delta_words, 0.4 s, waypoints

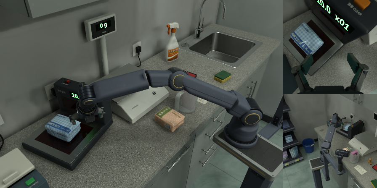R -221 650 711, -20 87 45, 92 1 39, 96. Camera 1716, 0 59 80, 100 0 0

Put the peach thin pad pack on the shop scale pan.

R right 91 down 1 near 5 tipnear 8 cw 33 tipright 1
